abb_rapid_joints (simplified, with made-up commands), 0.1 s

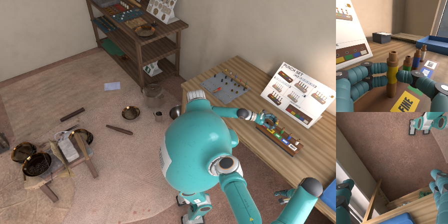R joints 121 120 -97 131 -71 93 124, 277 -403 238, 0 0 -100, 0 100 0, 126, tips 0 -75 146, 12 74 147, -12 74 147. L joints 21 32 -18 110 -162 25 -74, 576 150 103, 89 -43 -14, -44 -90 -1, 11, tips 0 15 130, 12 -14 131, -12 -14 131. Torso joints 471. Base. Camera -319 -656 1306, 13 65 -75, 98 -19 0
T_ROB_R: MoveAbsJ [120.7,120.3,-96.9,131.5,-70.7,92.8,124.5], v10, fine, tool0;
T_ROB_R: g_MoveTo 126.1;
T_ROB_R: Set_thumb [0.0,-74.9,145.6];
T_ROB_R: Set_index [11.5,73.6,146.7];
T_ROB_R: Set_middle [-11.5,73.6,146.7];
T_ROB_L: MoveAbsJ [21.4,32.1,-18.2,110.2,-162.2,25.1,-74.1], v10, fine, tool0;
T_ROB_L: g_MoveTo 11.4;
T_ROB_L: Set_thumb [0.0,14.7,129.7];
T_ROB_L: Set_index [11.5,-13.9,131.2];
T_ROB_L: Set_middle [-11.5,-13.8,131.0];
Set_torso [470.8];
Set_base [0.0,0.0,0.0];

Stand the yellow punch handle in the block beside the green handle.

T_ROB_R: MoveAbsJ [120.6,120.3,-97.0,131.5,-70.7,92.8,124.5], v10, fine, tool0;
T_ROB_L: MoveAbsJ [21.0,31.5,-18.1,109.4,-161.8,24.2,-75.3], v40, fine, tool0;
T_ROB_L: g_MoveTo 0.0;
T_ROB_L: Set_thumb [0.0,2.7,121.7];
T_ROB_L: Set_index [11.5,-8.9,129.5];
T_ROB_L: Set_middle [-11.5,0.2,122.1];
Set_base [0.0,-0.2,0.0];
